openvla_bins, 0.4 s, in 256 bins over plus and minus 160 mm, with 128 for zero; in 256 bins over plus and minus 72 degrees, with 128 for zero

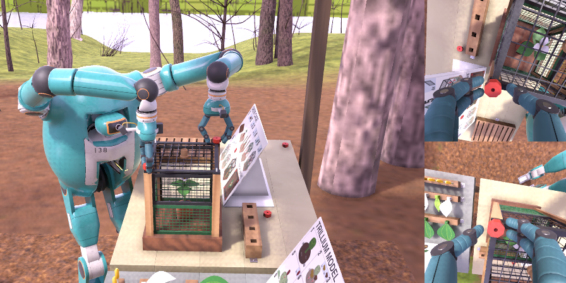R -194 70 1502, -2 92 40, -20 -40 90, 37, tips 0 -28 145, 12 26 146, -12 26 146. L 12 -10 1695, -3 92 40, -97 7 -22, 38, tips 0 28 145, 12 -27 146, -12 -27 147. Base. Camera 974, 2 -91 -40

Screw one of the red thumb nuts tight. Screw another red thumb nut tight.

130 128 129 129 51 95 76 128 128 128 128 128 128 128 128 128 129 128 127 131 47 92 76 128 128 128 128 128 128 128 128 128 128 128 128
